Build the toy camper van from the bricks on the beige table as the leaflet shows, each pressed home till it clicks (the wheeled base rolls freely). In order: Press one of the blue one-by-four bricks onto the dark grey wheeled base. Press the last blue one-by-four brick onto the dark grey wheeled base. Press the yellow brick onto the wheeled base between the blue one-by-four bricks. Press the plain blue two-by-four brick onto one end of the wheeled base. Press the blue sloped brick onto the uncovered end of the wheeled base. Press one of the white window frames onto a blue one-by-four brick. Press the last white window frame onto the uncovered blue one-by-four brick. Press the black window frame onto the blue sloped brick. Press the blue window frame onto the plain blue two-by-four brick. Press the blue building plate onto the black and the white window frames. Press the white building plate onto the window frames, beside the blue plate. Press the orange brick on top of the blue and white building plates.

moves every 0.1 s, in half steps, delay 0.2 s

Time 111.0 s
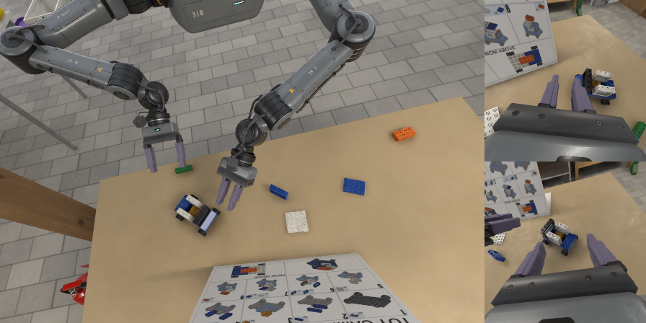C561 R420655329509557418401500488080e338588393 L462664301457557430415500552027e553613394

R558508500500514500500e671436411 L558500512
R552504497500514500500e684392434 L556496508
R544504495499516503500e675394465 L558500507
R547508497499516503500e670422489 L562500510
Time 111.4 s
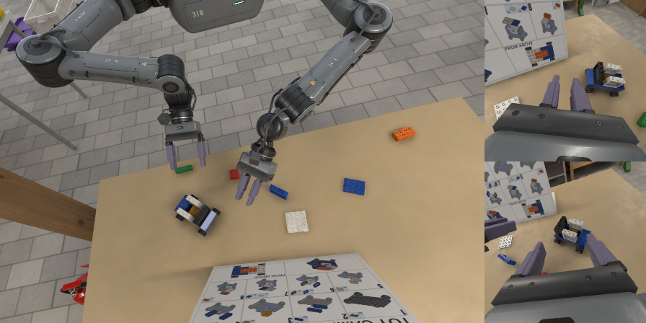C561 R437657330502556417400501498080e369584371 L477663304457556430415500552024e565613400

R566512500501518502500e674450505 L575502513
R583514502501522502500e670474519 L590502514500498500500
R594518502500522500500e665490534 L600504515
R599522501500522500500e655498549 L604506517
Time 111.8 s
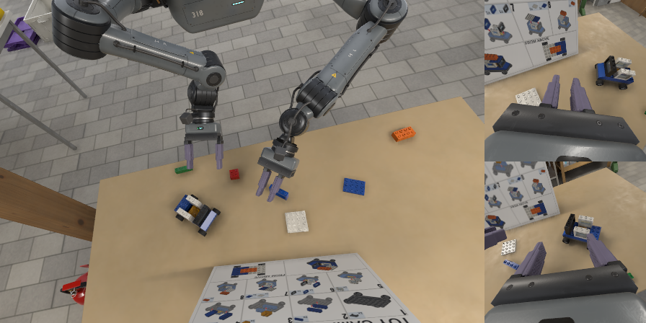C561 R449658329491556417401500510080e407566367 L493663306457556429415500552024e575611406

R600522500500522500500e637518553 L604506517
R602524502500522500500e608546545 L605508516502498499500
R593526500500520500500e589562540 L605508516
R562520498500512500500 L597510514
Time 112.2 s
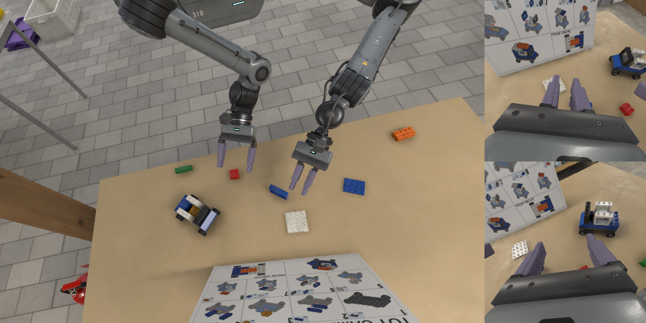C561 R469662329479555419403500525080e441567376 L513664309458557429414500551024e587609418

R522508498 L559508509
R499500498500500500500 L515502502
hold
L499500498
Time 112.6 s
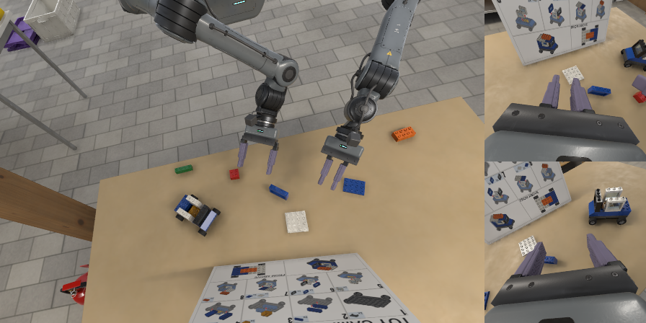C561 R483667329471555422406500535080e454576382 L533666312459557429414501551024e594607427

hold
hold
R503498493500494500500
R507496489500486500497
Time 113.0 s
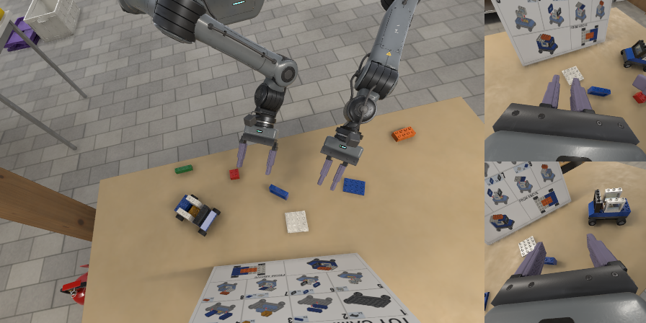C561 R482666329471555422406500535080e453576382 L533666312459557429414500551024e594607427

R512500488500478500500
R513508490500474500500e470492481
R513512490500468500500e456502470
R511512491499466498477e448500468
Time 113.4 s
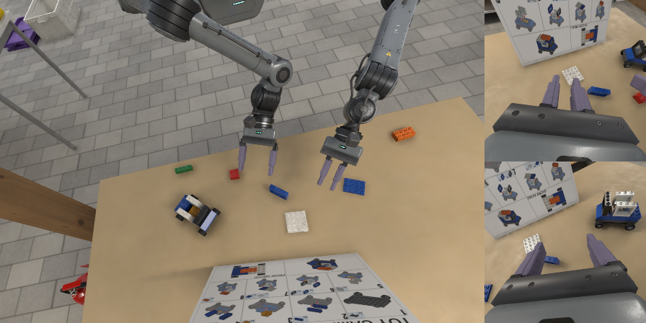C561 R484666327481555419403500523079e451573381 L533666312459557429414500551024e594607427

R512510493499466498500e442496469
R513510495500464500480e439500469
R513512495500464500500e436498471
R513512495500464500490e433494475
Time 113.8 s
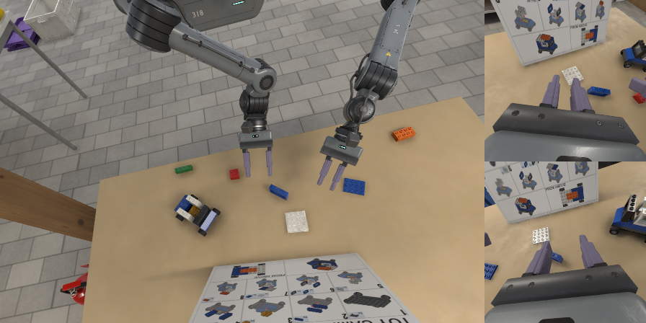C561 R487669325502555416400500497047e441573375 L533666312459557429414500551024e594607427

R511510496500464500500e438492479
R511510496501466497500e442484486
R511510496501466497500e453480491
R512512497500464500500e462480495
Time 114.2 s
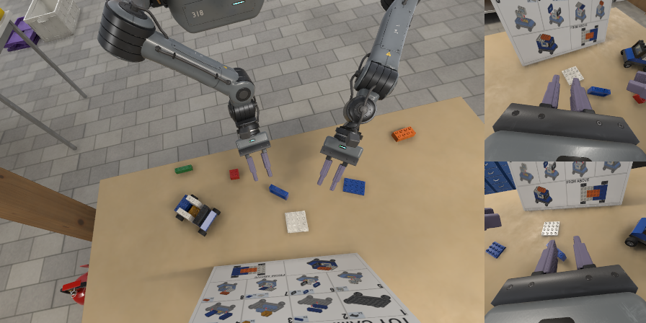C561 R490671324524555420404500471033e427573369 L533666312459557429414500551024e594607427

R512512497500464500500e467486496
R511512498502464499500e464498494
R512512500500462500500e452514489
R511510498500462500500e441528487
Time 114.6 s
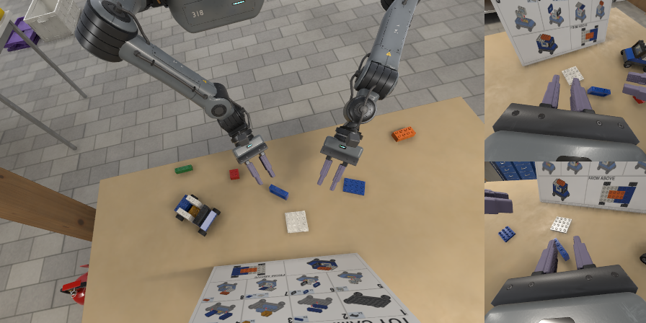C561 R492673323542554427413500450033e418569367 L533666312459557429414500551024e594607427

R511512498500464500500e442534488
R512510500500464500500e451532492
R510510501501468497500e462530495
R507508500501474497500e470524497
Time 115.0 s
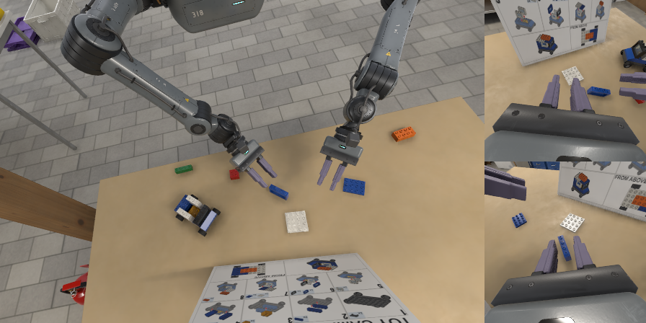C561 R495676323562555443432500426033e407574365 L533666312459557429414500551024e594607427

R505506501500482500500e480520498
R503504501500490500500e483516499
Re490512499
R500500500500498500500
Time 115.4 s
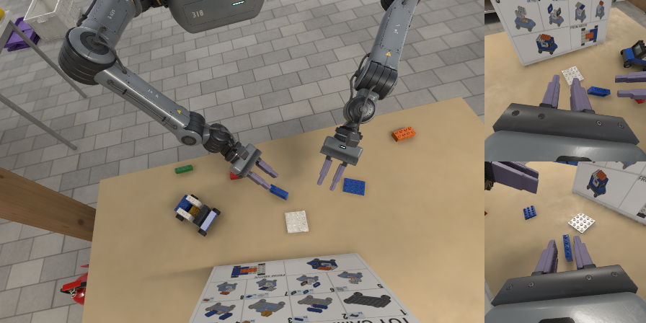C561 R496677323571554455446500416033e400580364 L533666312459557429414500551024e594607427

hold
hold
R507500496
R515504491e502518499
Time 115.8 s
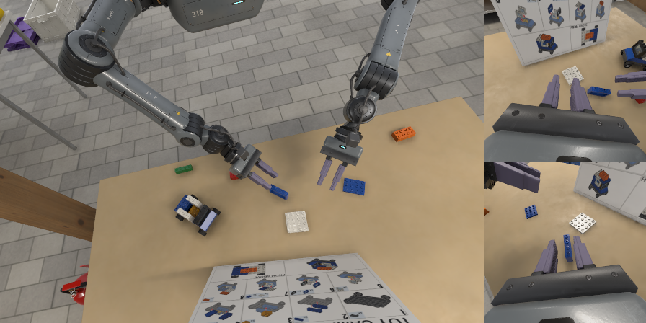C561 R496678323572554456447500415033e399581364 L533666312459557429414500551024e594607427

R524526486500502500500e501550497
R527546484e504570500
R521544488500502500500e505562501
R510530494e499542503
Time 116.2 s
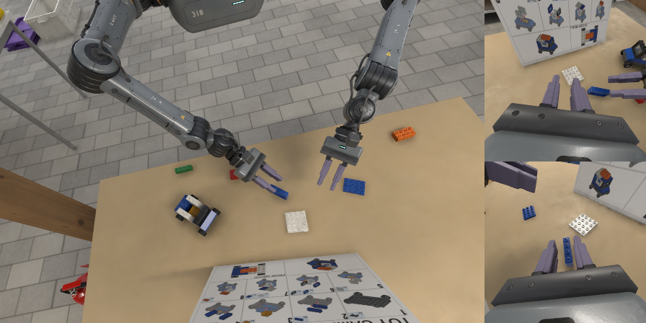C561 R500681321571554455447500415033e399586364 L533666312459557429414500551024e594607427

R502514496e497524502
R501510497e497516502
Re498508501
hold
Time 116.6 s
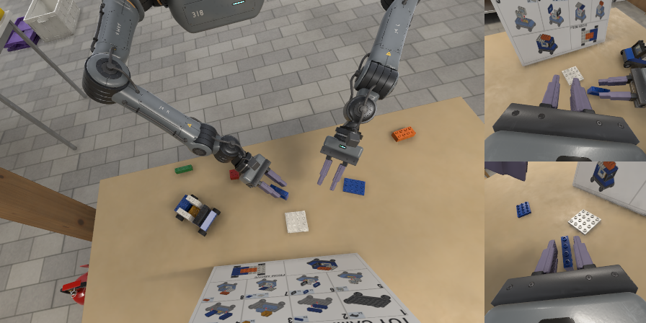C561 R502687319571554455446500416033e400597364 L533666312459557429414500551024e594607427

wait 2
R500500500500500500467
hold
R500500500
hold
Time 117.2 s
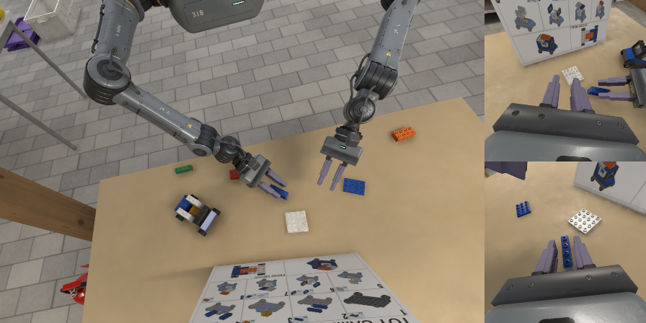C561 R503688319571554455446500416033e399598364 L533666312459557429414500551024e594607427

hold
hold
R499492505500502500500e487502501
R494476513500506500500e471502501
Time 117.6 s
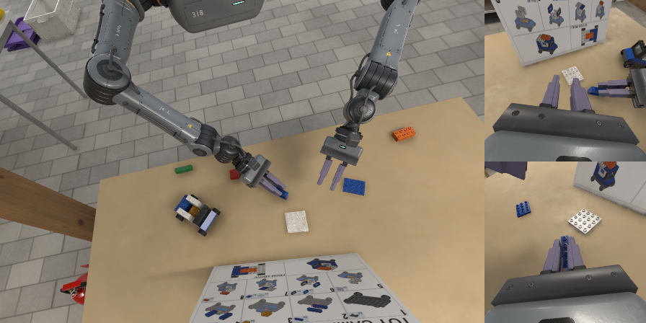C561 R503688319571554455446500416014e399598364 L533666312459557429414500551024e594607427

R486464523501514502500e455500503
R476456531500524500500e452502505
R465454535500530500500e456492505
R454454537500534500500e461486505
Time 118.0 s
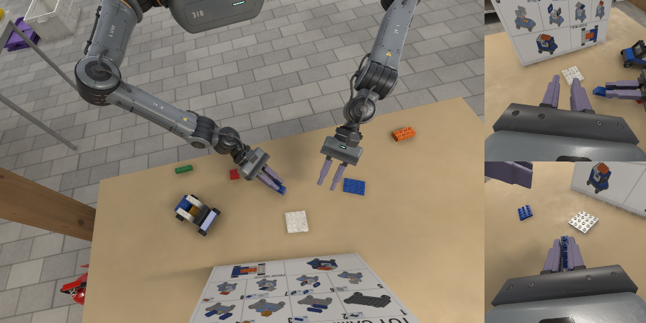C561 R500682323567554449439500420014e393598365 L533666312459557429414500551024e594607427

R443458534500536500500
R435464532500538500500
R429470529500538500500
R424474525500538500500
